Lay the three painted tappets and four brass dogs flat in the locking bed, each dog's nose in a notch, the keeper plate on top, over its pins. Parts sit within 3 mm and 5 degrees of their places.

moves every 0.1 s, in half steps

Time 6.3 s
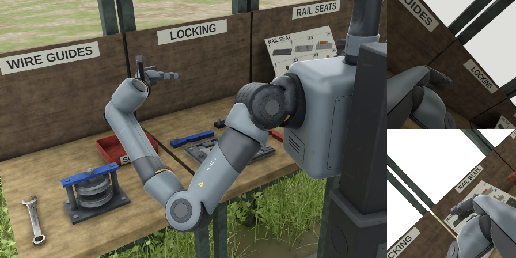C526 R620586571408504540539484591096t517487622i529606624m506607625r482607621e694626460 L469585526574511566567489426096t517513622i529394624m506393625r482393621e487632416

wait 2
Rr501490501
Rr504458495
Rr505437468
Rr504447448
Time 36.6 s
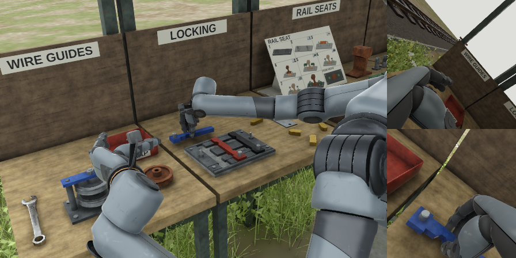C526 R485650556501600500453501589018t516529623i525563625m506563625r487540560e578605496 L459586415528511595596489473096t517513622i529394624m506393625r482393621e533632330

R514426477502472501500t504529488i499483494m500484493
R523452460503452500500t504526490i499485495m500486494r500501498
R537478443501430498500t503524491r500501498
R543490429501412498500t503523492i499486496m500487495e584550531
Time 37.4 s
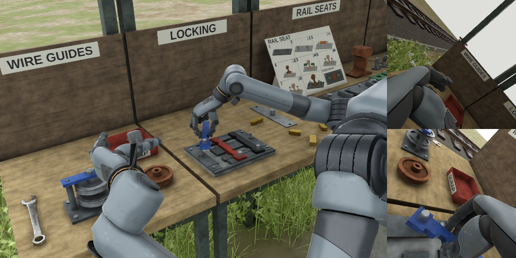C526 R500642530500600505400501495018t517528623i525563625m506563625r487542557e605619507 L459585415528511595596489473096t517513622i529394624m506393625r482393621e533631330

R541498430502412501500
R534502440500426500500t502523492i499487495
R522516458498450499500t503524491i499486495m500488494
R511530478500474500500t503525491
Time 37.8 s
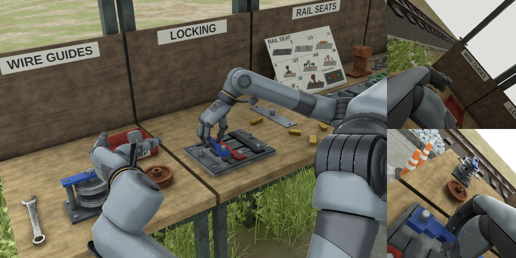C526 R506644519497600505412500452018t517528623i525563625m506563625r486543556e609620509 L459585415528511595596489473096t517513622i529394623m506393625r482393621e533631330

R505532491498490499500t503526491m500487494
R501520498t503527490i499485495m500487494
R500508500t503528490
R501500498
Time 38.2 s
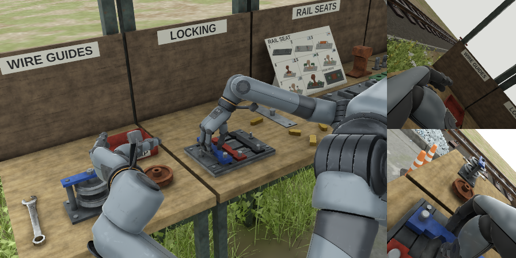C526 R506649518498600504414500448018t516528623i525563625m506563625r486543556e609621508 L459585415528511595596489473096t517513622i529394624m506393625r482393621e533631330

hold
Rt504526491i499486495
hold
Rt503525491m500488495
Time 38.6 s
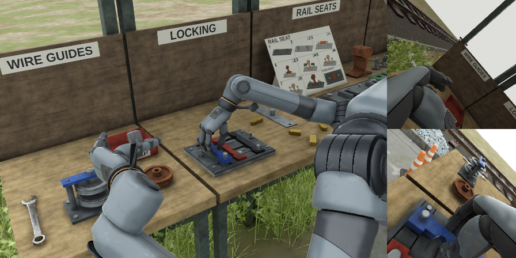C526 R506649518498600504414500448018t517528623i525563625m506563625r486543556e609621508 L459585415528511595596489473096t517513622i529394624m506393625r482393621e533631330

R498496499
R496496499497498500500
R496500499
R498504499
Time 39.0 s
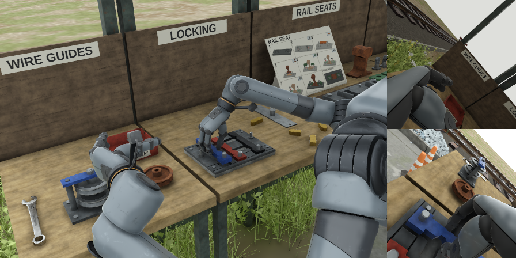C526 R505650518498600503415500448018t516528623i525563625m506563625r486543556e609621508 L459585415528511595596489473096t517513622i529394623m506393625r482393621e533631330

R501506498
R501506498
R501506498
R501504498
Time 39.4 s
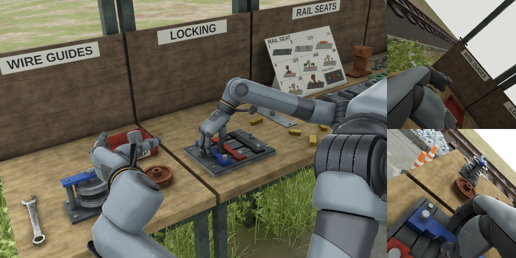C526 R506652518498600503415500448018t516528623i525563625m506563625r486543556e609621508 L459585415528511595596489473096t517513622i529394623m506393625r482393621e533631330

R500500500497500500500
R500500500496500499500
hold
hold
hold
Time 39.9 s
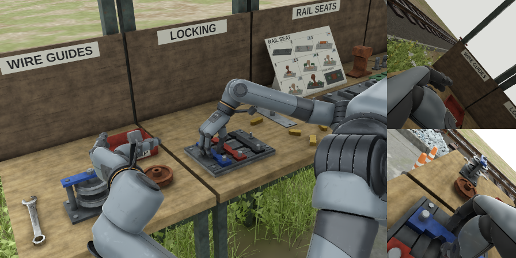C526 R505653518498600501415499448018t516528623i525563625m506563625r486543556e608621507 L459585415528511595596489473096t517513622i529394623m506393625r482393621e533631330

hold
R500498500t503519495i499490497m500491497
Rt501506499i500497499m500497499
Rt500499500i500501500m500501500
Rt500499500i500501500
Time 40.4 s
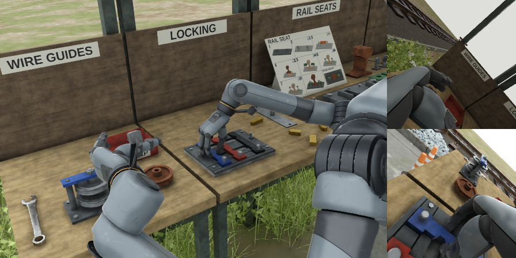C526 R505653518498600501415499448021t516526624i525564625m506564625r486543556e608621507 L459585415528511595596489473096t517513622i529394623m506393625r482393621e533631330

R500486500t500499500i500502500m500502500
R503476500t500498500i500503500m500503500
R507456501t500495500i501506500m500507500r500499502
R516442503498502499500t500491500i501510500m500510500r500499505
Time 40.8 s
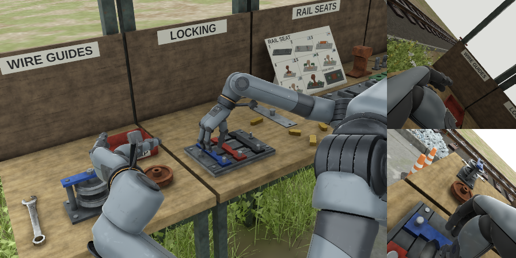C526 R506646518498600501415499448029t516523624i525568625m506569625r487542557e608620508 L459585415528511595596489473096t517513622i529394623m506393625r482393621e533631330

R542454509498510499500t500494500r500498508
R573476519498520499500m500505499r500498507
R602494525498528499500r500499505
R622498529500532500500r500500503
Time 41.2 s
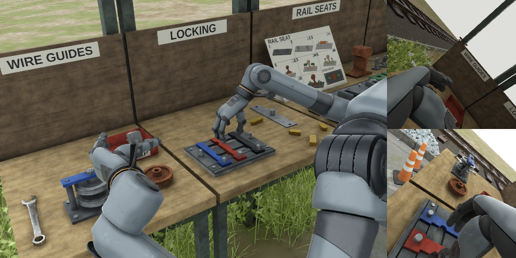C526 R523641523499600501407499463040t516519624i526575625m506575624r487540565e622623510 L459585414528511595596489473096t517513622i529394623m506393625r482393621e533632330

R629500530498534499500
R629502530500534497500
R629502532500534497500e615516466
R629502532498534499500e610514456
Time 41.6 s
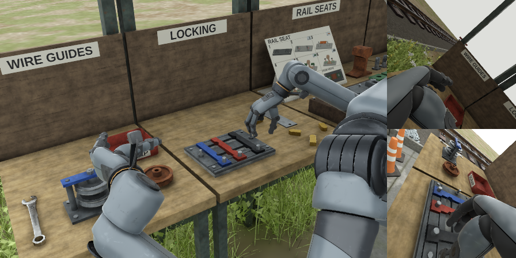C526 R551641529499600501401499488040t516518624i526575625m506575624r487541566e648628505 L459585415528511595596489473096t517513622i529394624m506393625r482393621e533632330

R631502531498534499500e606506448
R631500531498534499500e598502442
R629500532500534497500e586500434
R625504531498534496500
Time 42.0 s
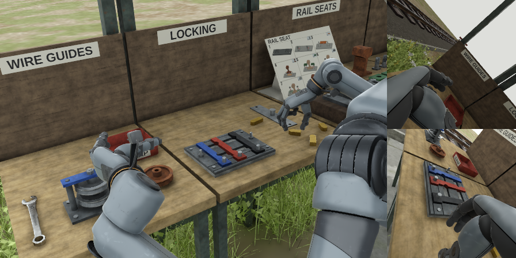C526 R579641536499600501401499513040t516518624i526575625m506575624r487541566e670629492 L459585414528511595596490473096t517513622i529394623m506393625r482393621e533632330

R610508527498530499500
R590514523498524499500
R557534516500516497500
R526550509
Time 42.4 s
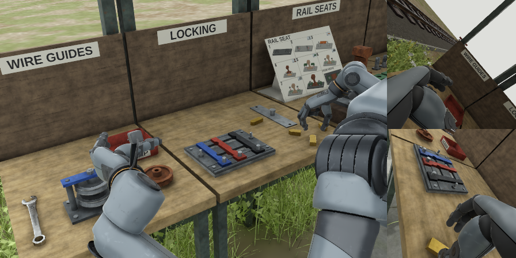C526 R595644539500600500404500528040t516518624i526575625m506575624r487541566e680629479 L459585414528510595596490473096t517513622i529394623m506393625r482393621e533632330

R509544505
R503528503
R501514498
hold
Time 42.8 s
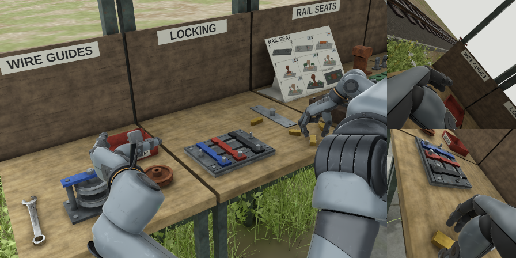C526 R596651540500600500404500528040t516518624i526575625m506575624r487541566e680630476 L459585415528511595596489473096t517513622i529394623m506393625r482393621e533632330

hold
hold
R499500510498498499500t501501500i500499500m500499500
R499502517498496499500t501511498i500494499m500496499r500500499
R498514514t500503500i500497500m500498500r500500501
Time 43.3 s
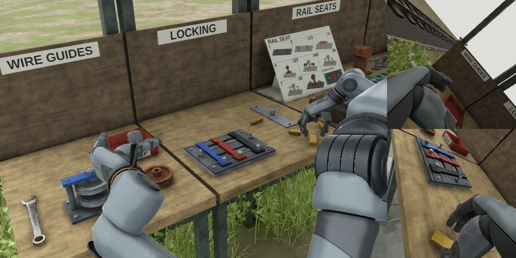C526 R596651541501600499404501527037t517521623i526574625m506574624r487541566e680630478 L459585414528511595596489473096t517513622i529394624m506393625r482393621e533631330

R499526504t500506499i500496499m500497499r500499500
R500528500t501517496i499491498m500491498r500500498
R501522498t500501500i500499500m500499500r500499500
R500514500t500494501i500502501m500501501r500500501
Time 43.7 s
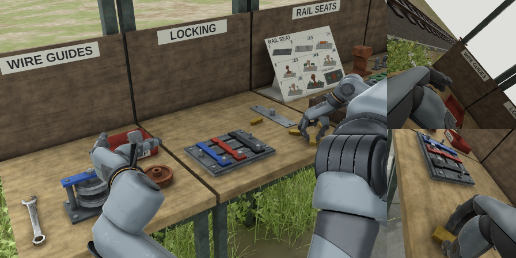C526 R596656542501600499404501526019t517532622i525567623m506568623r487540565e680631477 L459585414528511595596489473096t517513622i529394623m506393625r482393621e533631330

Rt500488503i500505502m500504502
Rt500493501i500503500
Rt500498500i500501500
Rt500505500i500496500m500497500
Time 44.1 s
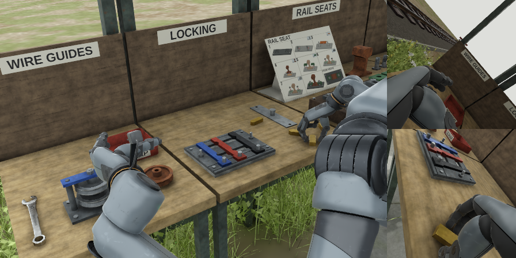C526 R596657542501600499404501526033t517522624i526572625m506572625r487540567e680631477 L459585414528511595596489473096t517513622i529394623m506393625r482393621e533632330

R500500500500498500500t500506500i499491500m500492500
R497500500i499494500m500495500
Rt500505500i499494500m500495500
Rt500504500i500500499m500495500
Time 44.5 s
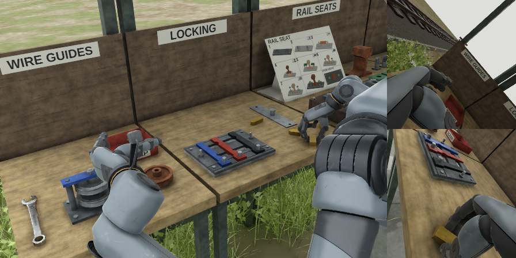C526 R596657542501600499403501525020t517528624i525564625m506565625r487540567e679631477 L459585415528511595596489473096t517513622i529394624m506393625r482393621e533632330

Rt499500500i500499500m500498500
Rt500505499i500496499m500498499r500500499
Rt501511496i499493498m500496497r500500497
R500498500t502516495i499492498m500494497
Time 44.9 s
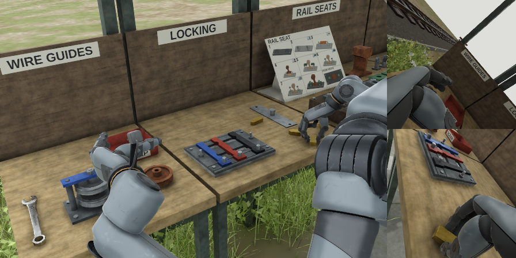C526 R596657542501600499403501525018t517529623i525563624m506564624r487540565e679631477 L459585415528511595596489473096t517513622i529394623m506393625r482393621e533632330

R500488500m500494497r500500497
R500474500i499492498m500493498r500500497
R497448500500502500500r500500497
R490428499500504500500r500500497
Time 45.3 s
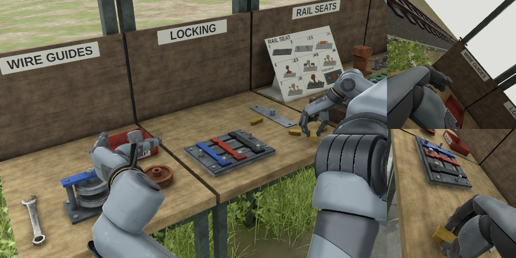C526 R595649542501600499404501527017t517530623i525563625m506563625r487540561e679630479 L459585415528511595596489473096t517513622i529394623m506393625r482393621e533632330

R466436500500510500500m500493497r500500497
R439460501497516500500
R409480502496526502500r500501497e443512549
R385494503495532503500e424518551
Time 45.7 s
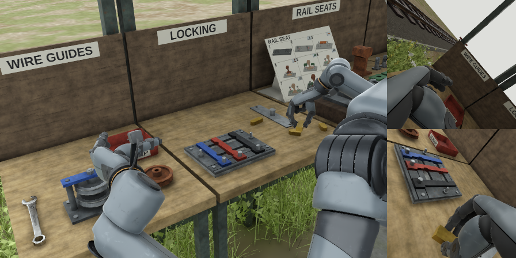C526 R580642543500600497409501541017t517530623i525563625m506563624r487541558e672630489 L459585415528511595596489473096t517513622i529394624m506393625r482393621e533632330

R374498501496536505500e409518549
R371498502497538503500r500501499e400516544
R369498500497538503500
R369500500498536506500
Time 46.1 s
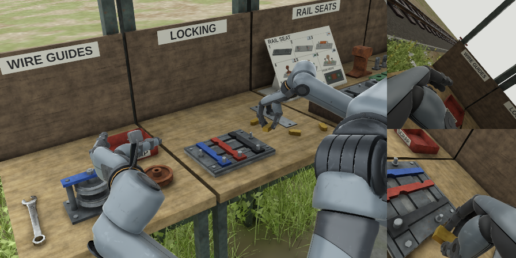C526 R552642543498600495423501564017t517530623i525563625m506563624r487542557e651633499 L459585415528511595596489473096t517513622i529394623m506393625r482393621e533631330

R369500500498536506500
R371500502498536506500
R382500501499534504500
R399502499499528504500
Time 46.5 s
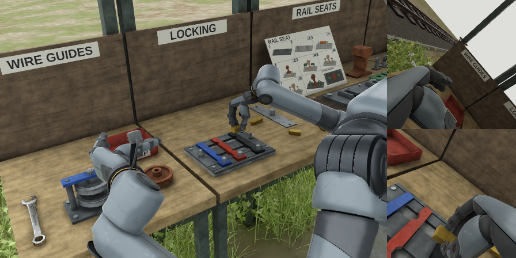C526 R526642544493600494442501582017t517530623i525563625m506563624r487542557e625632502 L459585415528511595596489473096t517513622i529394623m506393625r482393621e533632330

R433510499499520504500
R464522499500510503500
R486524498
R498518499
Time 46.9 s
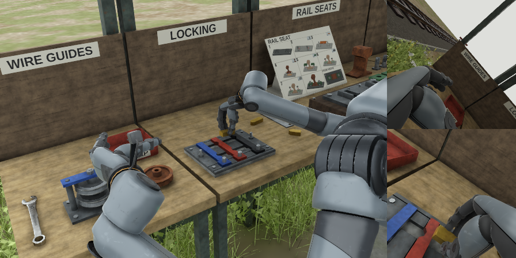C526 R519646544492600495448500585017t517530623i525563625m506563624r487542557e617631501 L459585415528511595596489473096t517513622i529394624m506393625r482393621e533632330

R501510498
hold
hold
R503502503500502500500
R505506504
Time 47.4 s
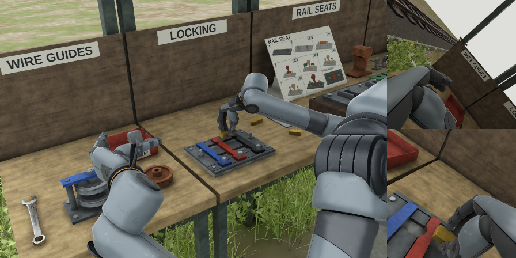C526 R519647544492600495448500586017t517530623i525563625m506563624r487542557e617632501 L459585415528511595596489473096t517513622i529394624m506393625r482393621e533632330

R505508504
R502508501
R500508500
R501508498
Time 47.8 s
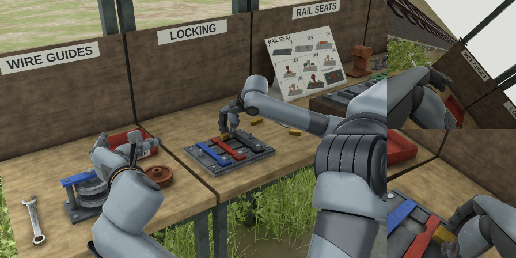C526 R519649544492600495449500586017t517530623i525563625m506563624r487542557e618632500 L459585415528511595596489473096t517513622i529394623m506393625r482393621e533632330

R504506501
R506504502501500498500
R503504503504500495500
R498506499505500491500
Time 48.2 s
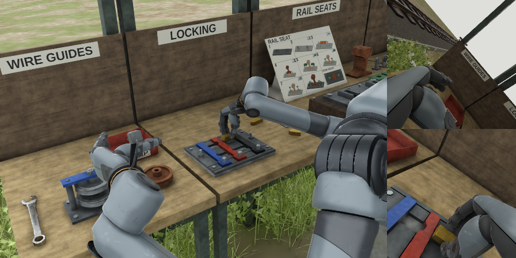C526 R520651545493600496448500586017t517530623i525563625m506563624r487542557e619632500 L459585415528511595596489473096t517513622i529394624m506393625r482393621e533632330

R497508497506500490500
R495508496506500490500
R497506497505500494500
R498504499503500497500
